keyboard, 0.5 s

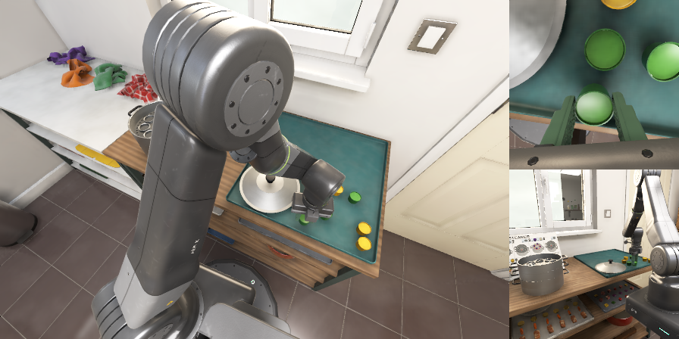R 164 621 259, 0 100 0, 99 0 -16, 38. Base. Camera 1446, 0 81 59, 100 0 0

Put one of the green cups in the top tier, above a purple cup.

> a48 r88 w34 e1 x5
